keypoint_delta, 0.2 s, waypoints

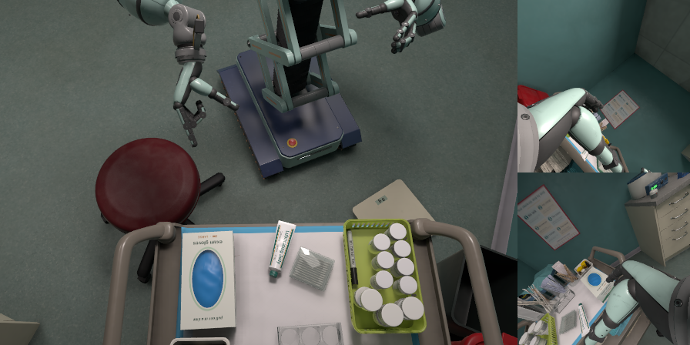R -97 728 411, 65 48 -59, -74 22 -63, 72, tips 15 -12 123, 15 106 124, 6 43 74, -10 40 66. L 275 688 642, -83 -5 -55, -55 20 81, 96, tips 15 12 123, 21 -106 124, 4 -106 125, -13 -107 122. Camera 1776, 0 93 38, 100 0 0

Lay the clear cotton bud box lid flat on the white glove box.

R497519453508498532533499521t500500500i500500500m500500500r500500500 L500500500
